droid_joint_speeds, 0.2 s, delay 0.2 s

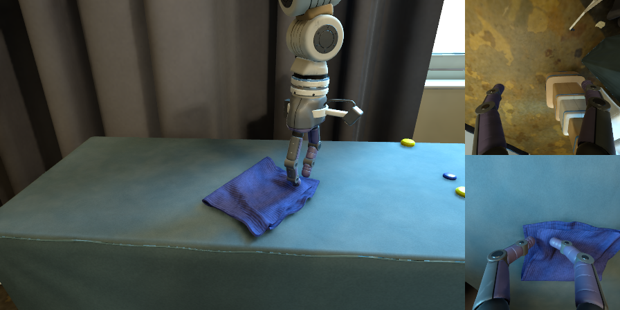R joints 40 84 -69 62 -62 11 -36, 207 -675 27, -1 3 -100, -26 97 4, 24, tips 0 -20 146, 0 20 146. L joints 84 -6 -9 12 60 -100 37, 559 279 223, 0 0 -100, 0 -100 0, 126, tips 0 75 146, 0 -74 147. Torso joints 510. Camera -123 -257 320, 71 -56 -44, -63 -78 -3

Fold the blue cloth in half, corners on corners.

[-0.01, 0.00, 0.00, 0.01, 0.01, 0.00, 0.01, 0.81, 0.000, 0.000, 0.000, 0.000, 0.000, 0.000, 0.00, 0.00, 0.00, 0.00, 0.00, 0.00, 0.00, 0.00, 0.000, 0.000, 0.000, 0.000, 0.000, 0.000, 0.000]
